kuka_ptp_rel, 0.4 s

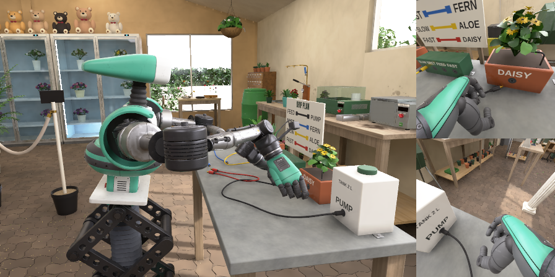R joints 112 66 -104 115 60 -90 145, 536 -315 972, 42 21 -88, 10 -98 -18, 13, tips 17 27 107, 17 67 108, 6 43 75, -10 40 66, -21 39 60. L joints 87 22 -94 93 31 -74 128, 609 -18 886, 32 -38 -87, -81 -59 -4, 13, tips 17 -27 106, 17 -67 107, 6 -44 74, -9 -40 66, -21 -39 59. Torso joints 231. Base. Camera 151 -1088 1324, 14 97 -21, 99 -15 -2

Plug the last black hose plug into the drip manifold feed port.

R: PTP_REL {A1 -0.02, A2 0.03, A3 -0.01, A4 -0.06, A5 0.00, A6 0.07, A7 -0.06}
R: GRIP(13.3)
L: PTP_REL {A1 0.38, A2 -3.11, A3 0.54, A4 -4.73, A5 1.77, A6 -2.96, A7 -0.82}
L: GRIP(9.2)
L: SET_thumb({thumb_x 1.0, thumb_y -4.2, thumb_z -1.1})
L: SET_index({index_x 1.0, index_y 4.2, index_z -1.1})
L: SET_little({little_x -0.2, little_y 0.0, little_z -1.2})
